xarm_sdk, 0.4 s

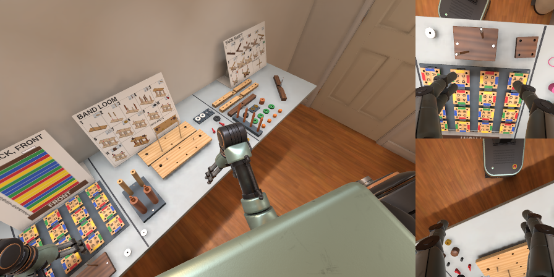R 393 -216 135, 0 0 -100, 0 100 0, 126, tips 0 -75 146, 12 74 147, -12 74 147. L 321 382 94, 0 0 -100, -38 92 0, 99, tips 0 60 146, 12 -57 147, -12 -57 147. Base. Camera 121 -27 787, 56 -23 -80, -38 -92 0
right.set_servo_cartesian([392.9, -215.9, 135.2, -180.0, -0.1, 180.0])
right.set_gripper_position(850)
right.move_thumb(0.0, -74.9, 145.6)
right.move_index(11.5, 73.6, 146.7)
right.move_middle(-11.5, 73.6, 146.7)
left.set_servo_cartesian([320.9, 381.6, 94.2, -179.9, -0.3, -157.4])
left.set_gripper_position(670)
left.move_thumb(0.0, 59.9, 146.0)
left.move_index(11.5, -56.6, 147.0)
left.move_middle(-11.5, -56.6, 147.0)
base.move(0.0, 0.0, 0.0)

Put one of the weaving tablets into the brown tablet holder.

right.set_servo_cartesian([393.0, -216.0, 134.9, -180.0, -0.1, 180.0])
left.set_servo_cartesian([339.1, 404.7, 50.3, -180.0, -0.1, -157.7])
left.set_gripper_position(502)
left.move_thumb(0.0, 49.4, 146.0)
left.move_index(11.5, -40.3, 146.9)
left.move_middle(-11.5, -40.3, 146.9)
